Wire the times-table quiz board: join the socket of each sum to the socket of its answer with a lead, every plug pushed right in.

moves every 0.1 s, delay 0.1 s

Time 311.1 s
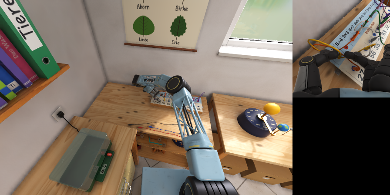C547 R528717476568570521537491408015t500480658i530624657m500518660r470623659e547620380

Rt500503500m500497500
Rt500505500m500495500
Rm500495500
Rt500499500m500495500
Rm500495500
Rm500495500
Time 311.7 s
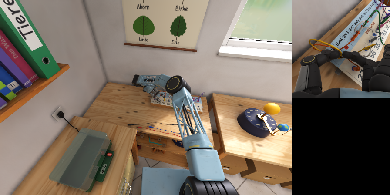C547 R528717476568570521537491408007t500483659i530624657m500513660r470623659e547620380

Rt500502499m500498499r500501499
Rt500509496i500496503m500491494r500499501
Rt500514493i500494505m500484489r500495504
Rt500512493i500492506m500485490r500492507
R501502499t500513492i500492506m500483489r500492506
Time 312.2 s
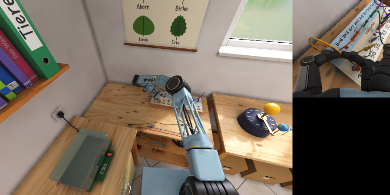C547 R528717476568570521537491408002t500483658i530621659m500508659r470621661e547620380

R501505499t500515491i500492506m500481488r500492506
R501507499t500516490i500492505m500480487r500492505
R500509499i500492505r500492505
R500511499i500492505r500493504
R500512499i500493504r500493504
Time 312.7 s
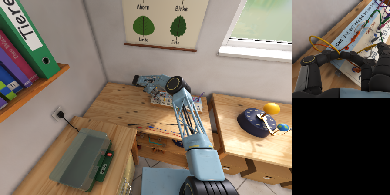C547 R529718477568570521537492407000t500484658i530609668m500506657r470608670e547621381

R500512499i500493504m500481489r500493504
R501512499i500494504r500494503
hold
R500510499t500515492i500494503r500497501
Ri500494503r500497501
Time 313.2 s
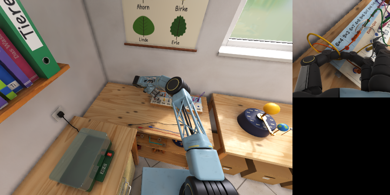C547 R529719477568570521537492407000t500485657i530601673m500506657r470598675e547622381

hold
Rr500498501
R500507499t500513493i500501500m500484491r500502499
R500502499t500505497i500513493m500496498r500514493
R501499499t500497500i500519488m500509502r500517490
R501498499t500494501m500512503r500519488
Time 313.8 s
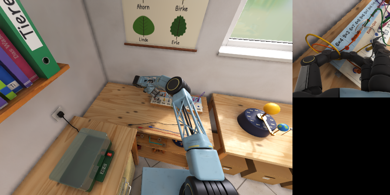C547 R529719477568570521537492407000t500485657i530602673m500507657r470600674e547621381

R496495497t500494501i500515488m500513503r500515489
R489490495i500511492m500507502r500512490
R480480492t500498500m500502501
R474469489500500501500
R472461488498500506500
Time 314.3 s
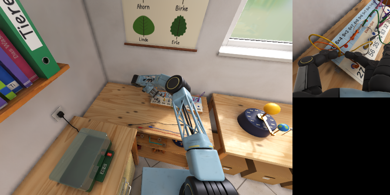C547 R525715475568570521537491408018t500479658i530624657m500520660r470620661e546618380

R473456488494500513500
R477455490491500519500
R479456491490500523500
R483456492489501524500
R486455492489501524500
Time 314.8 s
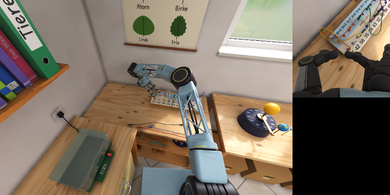C547 R512695469553583515540492409018t500479658i530624657m500519660r470620661e553603377

R491451491491500520500
R497448488494500514500e527481492
R511459478496499506500
R527481465498498497500
R538497456500498491500
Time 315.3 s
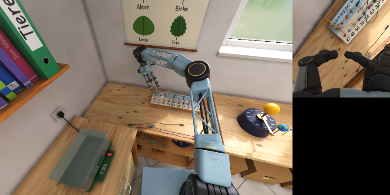C547 R507669462524597503542492410018t500479658i530624657m500519660r470620661e567592373

R540501453500499488500
R540501453501500486500
R540501454502502486500
R540501453502504486500
R540502453502505486500e514477482
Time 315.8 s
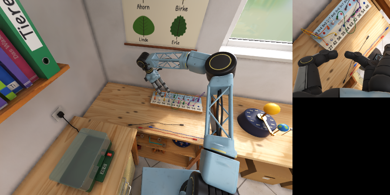C547 R527668438543590507542487410018t500479658i530624657m500519660r470620661e584576363

R539504454503506486500e513480483
R539507454503507487500e511483485
R539511455503509489500e511486487
R539517456502510490500e511492490
R537525459501511492500e511500496
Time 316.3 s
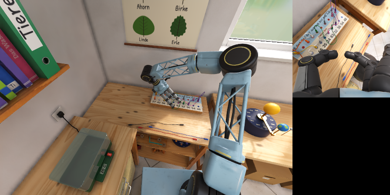C547 R547671414562578507529486405018t500479658i530624657m500519660r470620661e591565353

R534534462500512494500e511509502
R530543467500512496500e510519508
R524550473499513497500e509529514
R517555481499513498500e506538520
R511559488499512499500e503544523
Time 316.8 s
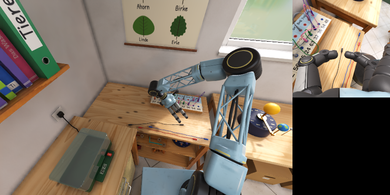C547 R564689395570571495507485401018t500479658i530624657m500519660r470620661e597570355

R507558493499510499500e500545522
R503553497500508500500e499542519
R501543500500506500500e498535515
R500532500500504500500e500526510
R500519500500502501500e500515505
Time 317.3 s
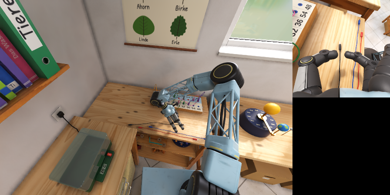C547 R567717392569570482490484402018t500479658i530624657m500519660r470620661e597592365

R500507499500501501500
R500500500
R500499500
hold
hold
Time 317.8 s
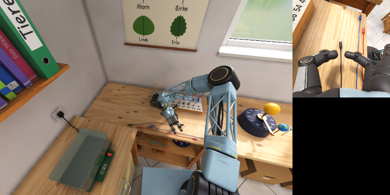C547 R567722392568570480487484402018t500479658i530624657m500519660r470620661e597596367

hold
R504504499500499500500
R510509497500497500500
R515514495500495500500
R517516493500494500500
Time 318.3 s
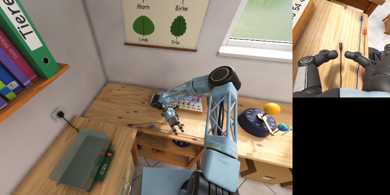C547 R570724391569570482490484402018t500479658i530624657m500519660r470620661e597596366

R518519494500495499500
R516520495
R512517497e508512500
R506512498
R503506499
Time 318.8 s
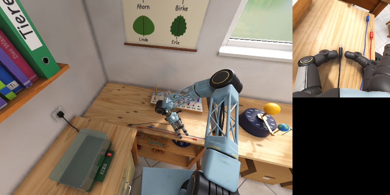C547 R577734388570569485495484401018t500479658i530624657m500519660r470620661e601601366

hold
Rt500500501
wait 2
R500500500t500503501m500496500
R500499500t500505500m500495500
Rm500495500
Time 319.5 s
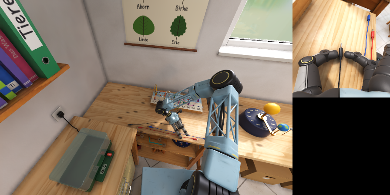C547 R578734389570570486495484401014t500480658i530624657m500517660r470620661e602602366

Rt500504500m500495500
Rt500503500m500495500
R500500500t500504500m500495500
Rt500499499m500499499
Rt500504497i500497503m500490494r500502498
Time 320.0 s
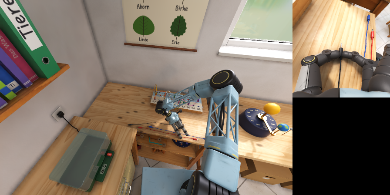C547 R578734388570570485495484401005t500484658i530624657m500512661r470620661e602602366

Rt500510493i500493506m500482488r500499501
Rt500514491i500493506m500478485r500495504
Ri500492506r500494505
Rt500515491i500492506m500476485r500493505
Ri500492506r500493505
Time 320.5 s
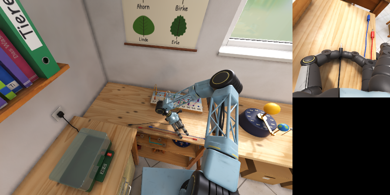C547 R578734388570570485495484401005t500484658i530616664m500512660r470615665e602602366

Ri500492505m500476484r500493505
R500499500t500516490i500492505r500493505
R501491500501499500500i500492505m500476483
R501480501503499501500i500492505r500496503
R500468505506499506500
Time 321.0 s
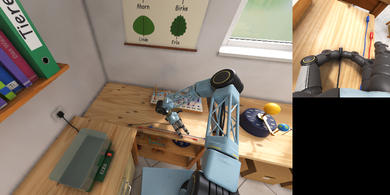C547 R578732388570570486496484401004t500484659i530603672m500511661r470608670e602600365

R498461511510500511500e525461473
R498462521513503516500e535463466
R497469530515506520500e540472463
R496479536515508524500e543484463
R497486538515509526500e546497464
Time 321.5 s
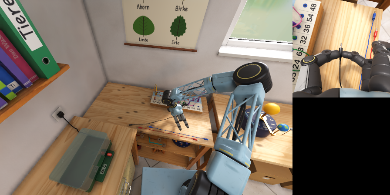C547 R576715399550586500492504400004t500484659i530599675m500511661r470608670e615583352

R497492538514509528500e549508464
R497496538513510529500e551520465
R497498537512510530500e551530465
R497500535512510531500e549538466
R498501534512511531500e547546466
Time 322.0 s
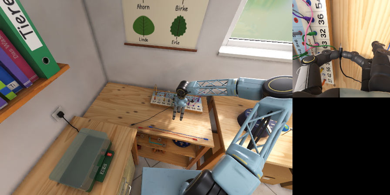C547 R573711419506599516469517406004t500484659i530599675m500511661r470608670e638588335

R498501535512511531500e544555467
R497502535511511531500e538561470
R497503535511511531500e527553477
R497504535510510528500e519551483
R497506533509509524500e515557486
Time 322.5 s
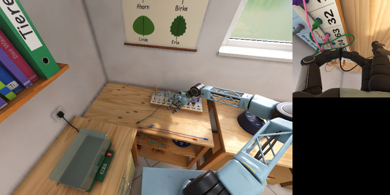C547 R570712437461584537443510418004t500484659i530599675m500511661r470608670e656613321

R498509526506507518500e510553492
R500511518504506512500
R500508509
hold
hold
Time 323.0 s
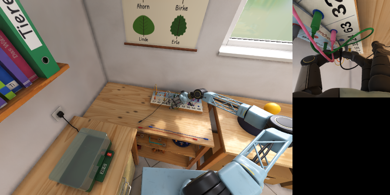C547 R570714448448571547434502425004t500484659i530599675m500511661r470608670e660633317

hold
hold
hold
hold
R501501497503500502500
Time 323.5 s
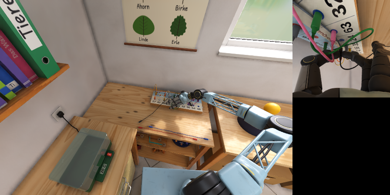C547 R570714447448571548434502425004t500484659i530599675m500511661r470608670e660633317

R502502494507500504500
R503503492510500504500
R503503494509500504500
R501506496506500503500
R500507499
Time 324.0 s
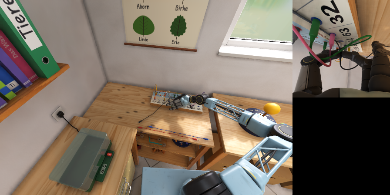C547 R571716445444562556434508425004t500484659i530599675m500511661r470608670e664641310

R499505501
R498502502
R497500503
R497500503
hold
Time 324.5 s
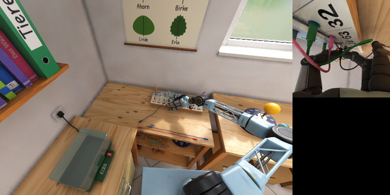C547 R570717446444560556434508425004t500484659i530599675m500511661r470608670e664644309

hold
R500499500
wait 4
R500499500499500499500
R501498500498499497500
R501498500498499497500
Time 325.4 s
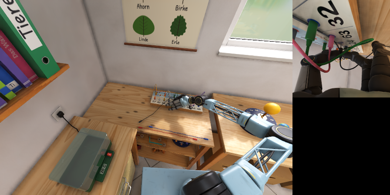C547 R570717446444561556434508425004t500484659i530599675m500511661r470608670e663643310

hold
R500501500
R500502500
R500503500
R500503501
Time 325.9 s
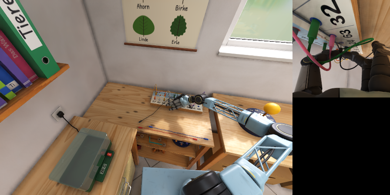C547 R570717446445563555435508425004t500484659i530599675m500511661r470608670e663641312

R500503501499500500500
R499502500498500500500
R500501501497500500500
R500501501496500500500
R500501501495500500500
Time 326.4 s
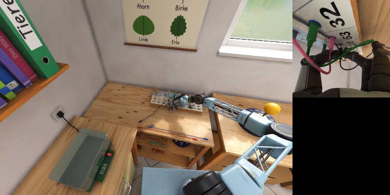C547 R570718447445565553435507425004t500484659i530599675m500511661r470608670e662641313

R499501501495500499500
R499502501496500499500
R499503501
R500504500
R500505500499500500500
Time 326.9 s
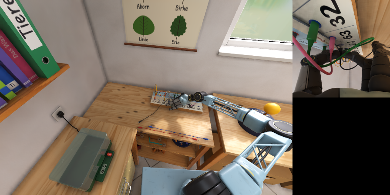C547 R570719447446568549435502424004t500484659i530599675m500511661r470608670e661640315

R500505500
hold
hold
Rt500513492m500480488
Rt500505497m500492496
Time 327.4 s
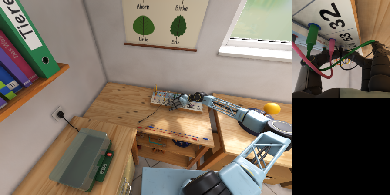C547 R570720447445569548435501424004t500484659i530599675m500511661r470608670e661640316

Rt500499500m500500501
Rm500501500
Rt500499500
Rt500498500m500502500
Rt500496500i500512493m500505500r500507495
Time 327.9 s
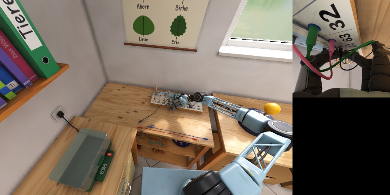C547 R570720447445569548435501424005t500483659i530599675m500512661r470608670e661640316

Rt500496499i500515491m500506499
Rt500498499i500514491r500506495
Ri500509493r500506495
Ri500506495r500506495
R498496501498501501500i500505496r500508494
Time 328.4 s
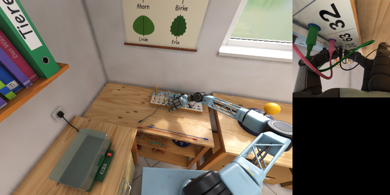C547 R570720447445569548435501424015t500480658i530615665m500518660r470613667e661640316

R497492502496501501500r500506495
R495490504496500501500i500505496r500505496
R495491504496500501500i500505496r500506495
R496495503i500505495
R498498501498500500500i500505496
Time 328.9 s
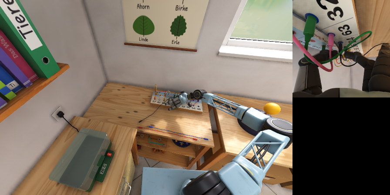C547 R568717448445570545434496425015t500480658i530620661m500518660r470622659e659638318

Ri500505496
Ri500504496
Rt500501500i500501499m500499500
Rt500505500m500495500
hold
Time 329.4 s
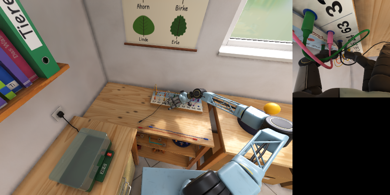C547 R568717448445571543434494425015t500480658i530623659m500518660r470623658e659638319

Rt500504500m500495500
Rt500499500m500495500
Rm500495500
Rm500495500
Rt500502499m500497498
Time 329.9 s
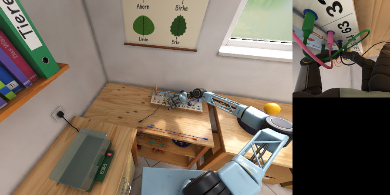C547 R568717448445571543434494425005t500482658i530623659m500511660r470623658e659638319

Rt500509496i500499501m500489493r500498501
Rt500515492i500495504m500481487r500495504
Rt500516491i500492506m500477484r500492507
R499502500i500492506r500493505
R499505501t500516490i500492506r500495504
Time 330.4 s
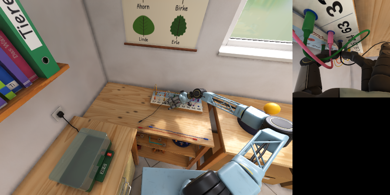C547 R568716448445571544434495425004t500483659i530617663m500510661r470615665e659638319

R499508501i500492505r500495503
R498510501500500500500i500492505r500494504
R498510500i500492505
R500510499t500515492i500492504r500495503
R500511499i500494503e499510500
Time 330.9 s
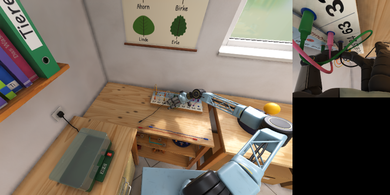C547 R568718450445571544434495425000t500485657i530605671m500508659r470607671e658639320

R499512499i500496502
Ri500495502r500497501
R500508498
Rm500479487r500497501
Rr500495502
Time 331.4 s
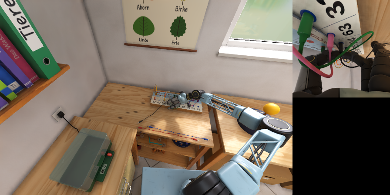C547 R567720450445571544434496425000t500486656i530595676m500508658r470601674e658641321

hold
R500505499t500510495i500506497m500485491r500503498
R499501500t500501499i500517491m500498498r500516491
R499500500t500494501i500522487m500509501r500522487
R500499500t500493502i500521485m500511502r500519487
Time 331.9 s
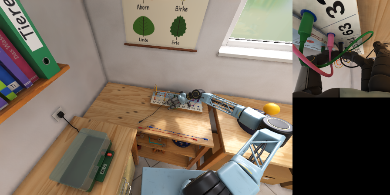C547 R567720450445571544434495425001t500485657i530606670m500509659r470608670e658640321

R506495496t500493502i500514489m500511502r500513490
R513489490501500500500t500496501m500505501
R519480487505500496500t500499500m500501500
R522474487510500491500
R519474491512500489500
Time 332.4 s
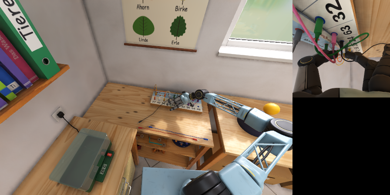C547 R573714446448571547434501425018t500478658i530624657m500520660r470624657e661637315

R514478495513500489500
R510481498513500489500e499455493
R509474497512500489500e498457491
R509460497511500490500e501462484
R501456494509498492500e500466485
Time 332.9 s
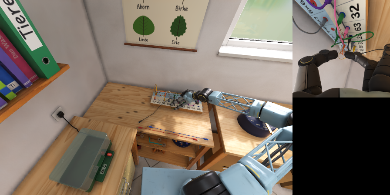C547 R580700443462568563437531429018t500479658i530624657m500519660r470625657e663613309

R477472485503493494500e495473497
R456491478497488496500
R448499477494485496500
R449499477493482495500e486489521
R449500476492480494500e490505522
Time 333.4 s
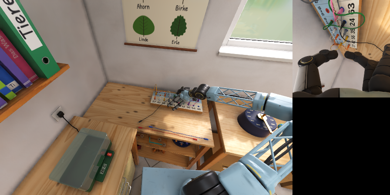C547 R564690435458571557454537419018t500479658i530624657m500519660r470625657e659597309

R450500477492479495500e491515524
R450499478491478495500
R451499478491478495500
R451500478491478495500
R451501478490478495500
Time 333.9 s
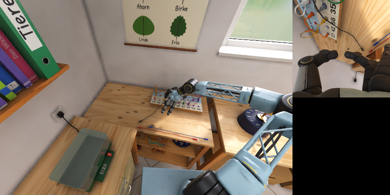C547 R539690422450582528491528404018t500479658i530624657m500519660r470625657e653601322

R451501479489478496500
R451502479489478497500
R450504478489479498500
R450507478489480498500
R450511479488480500500
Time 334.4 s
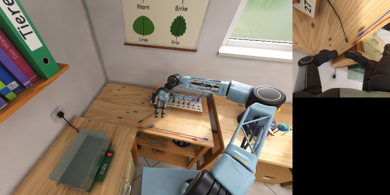C547 R513691410451587494529510405018t500479658i530624657m500519660r470625657e638608342

R451516479487482501500e459534539
R454523480486485503500
R460529482486488505500
R472537488486493506500
R485538493487498506500
